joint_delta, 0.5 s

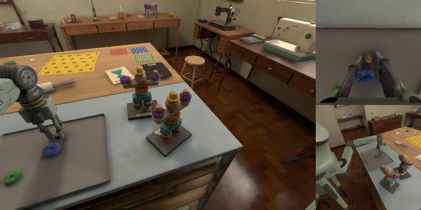R joints -61 101 85 92 79 95 -22, 749 131 882, 0 0 -100, -18 -98 0, 30. Torso joints 599. Base. Camera 231 -41 1338, 67 -37 -64, -48 -88 0

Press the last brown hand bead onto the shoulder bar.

R499497503504503497498481 B500500500
